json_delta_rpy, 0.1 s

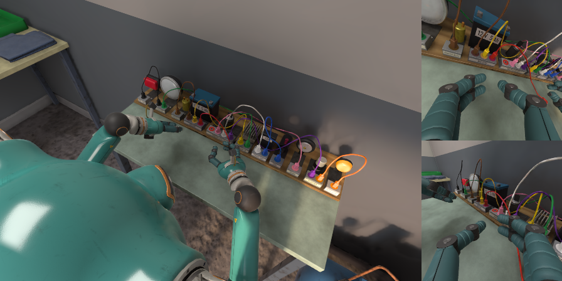R 462 -36 103, 67 70 -26, 73 -68 7, 20, tips 0 -19 145, 12 18 147, -12 18 147. L 456 157 101, 75 -30 -59, -7 -92 39, 20, tips 0 19 146, 12 -18 147, -12 -18 147. Base. Camera 12 -221 729, 57 29 -77, 50 -86 5

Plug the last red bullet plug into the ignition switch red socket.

{"right": {"position": {"x": 0.9, "y": -11.7, "z": 0.0}, "rotation": {"roll": -0.5, "pitch": 0.7, "yaw": 0.0}}, "left": {"position": {"x": -0.5, "y": -18.5, "z": 0.0}, "rotation": {"roll": -0.2, "pitch": 3.5, "yaw": 1.5}}}
